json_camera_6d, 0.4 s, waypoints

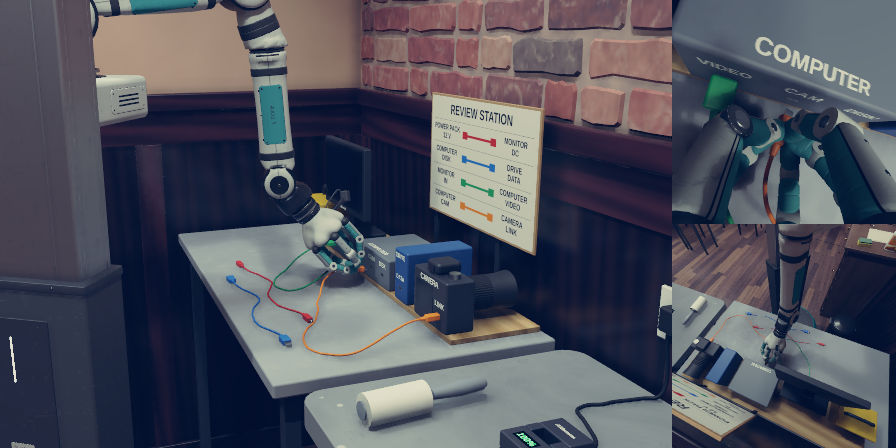R 42 89 1694, 65 72 26, -16 46 -87, 5, tips 0 -8 142, 7 -2 141, 6 7 141, -3 13 143, -11 -9 144. Base. Camera 550, -1 -97 -24
{"arm": {"position": [0.042, 0.089, 1.694], "rotation": [0.742, -0.524, -0.418, -0.164, 0.463, -0.871], "gripper": 0.005, "thumb": [0.000, -0.008, 0.142], "index": [0.007, -0.002, 0.141], "middle": [0.006, 0.007, 0.141], "ring": [-0.003, 0.013, 0.143], "little": [-0.011, -0.009, 0.144]}, "base": [0.000, 0.000, 0.000]}

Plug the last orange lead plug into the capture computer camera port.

{"arm": {"position": [0.043, 0.089, 1.693], "rotation": [0.745, -0.545, -0.385, -0.114, 0.465, -0.878], "gripper": 0.013, "thumb": [0.000, 0.009, 0.129], "index": [-0.017, 0.005, 0.120], "middle": [-0.010, -0.014, 0.120], "ring": [0.011, -0.014, 0.119], "little": [0.018, 0.007, 0.118]}, "base": [0.000, 0.000, 0.000]}
